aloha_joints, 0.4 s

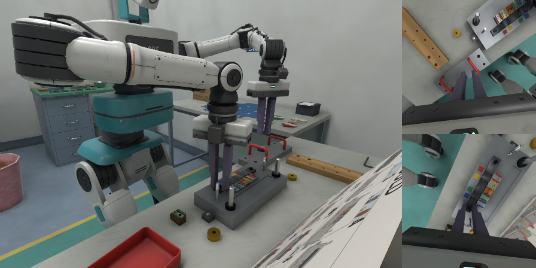R joints 89 29 -97 94 -92 83 147, 474 -113 54, 0 0 -100, 99 15 0, 18. L joints 110 37 -114 98 104 -77 16, 478 180 119, 0 0 -100, -64 -77 0, 18. Torso joints 317. Base. Camera 699 -529 344, -53 78 -32, 82 57 1
[1.913, 0.642, -1.983, 1.704, 1.816, -1.340, 0.287, 0.14, 1.546, 0.509, -1.690, 1.644, -1.603, 1.441, 2.563, 0.14, 0.317, 0.000, 0.000, 0.000]

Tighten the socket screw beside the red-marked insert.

[1.913, 0.642, -1.983, 1.705, 1.816, -1.340, 0.287, 0.14, 1.581, 0.521, -1.663, 1.681, -1.572, 1.481, 2.225, 0.45, 0.317, 0.000, 0.000, 0.000]
